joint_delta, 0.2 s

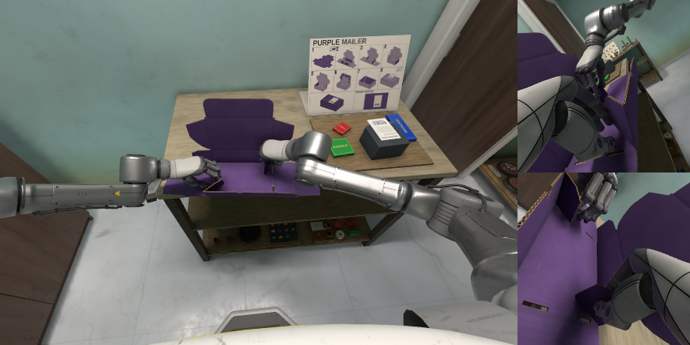R joints 35 42 -58 108 30 -43 4, 634 -91 861, 35 0 -94, 43 89 16, 0, tips 18 45 132, 18 57 135, 7 49 68, -11 47 60. L joints 55 56 -97 95 18 21 40, 576 108 855, 11 -46 -88, -20 86 -47, 16, tips 16 -35 134, 25 -67 136, 6 -67 136, -12 -67 132. Torso joints 785. Base. Head -5 52. Camera 128 -7 1476, 61 -6 -79, -9 -100 0

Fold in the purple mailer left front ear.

R497496494491502503497500t502526487i507467482m500500500r500501500 L414530611564522377482500t500500500i500501500m500499499 B500500500
